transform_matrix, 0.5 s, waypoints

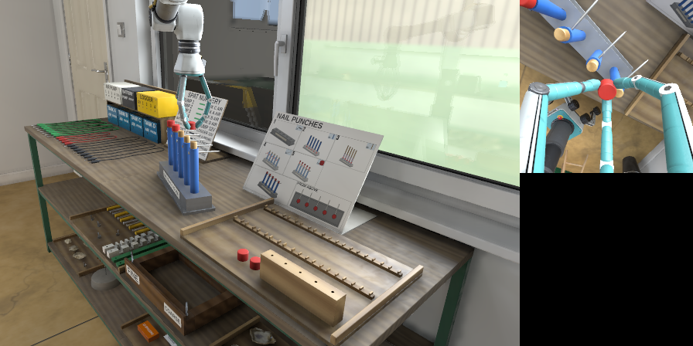R 338 -664 255, 0 0 -100, -89 -46 0, 20, tips 0 -16 198, 15 9 199, -14 9 199. Base. Camera -775 -554 509, 90 -27 -34, -27 -96 4
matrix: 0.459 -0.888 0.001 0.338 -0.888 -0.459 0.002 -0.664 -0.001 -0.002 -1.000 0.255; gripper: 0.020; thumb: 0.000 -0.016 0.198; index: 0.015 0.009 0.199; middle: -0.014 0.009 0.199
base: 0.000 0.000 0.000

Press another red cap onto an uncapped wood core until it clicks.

matrix: 0.460 -0.888 0.000 0.438 -0.888 -0.460 0.002 -0.644 -0.002 -0.001 -1.000 0.241; gripper: 0.006; thumb: 0.000 0.006 0.190; index: -0.015 -0.009 0.184; middle: 0.017 -0.009 0.184
